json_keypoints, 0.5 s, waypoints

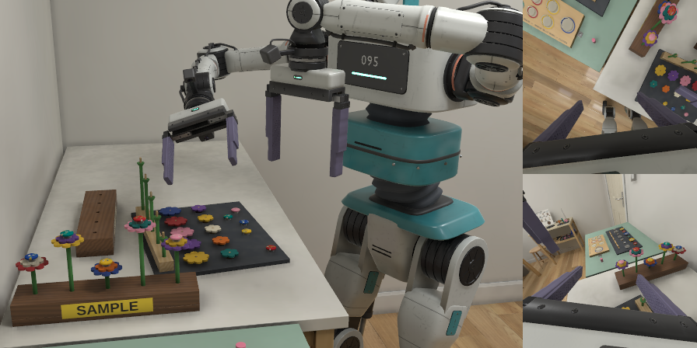R 531 -91 226, 49 73 -48, 67 -67 -34, 128. L 460 138 282, 0 0 -100, 17 -99 0, 128. Camera 1198 937 602, -60 -74 -30, -78 62 1
{"right": {"points": [472.2, -178.7, 284.1, 481.3, -41.9, 251.4, 579.9, -140.4, 201.5]}, "left": {"points": [459.7, 137.6, 401.6, 472.6, 64.6, 281.7, 447.2, 210.4, 281.5]}}

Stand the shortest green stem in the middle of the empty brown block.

{"right": {"points": [485.1, -145.5, 299.6, 481.3, -22.9, 230.0, 555.6, -139.7, 177.6]}, "left": {"points": [459.7, 137.5, 401.2, 472.5, 64.4, 281.4, 447.1, 210.2, 281.1]}}
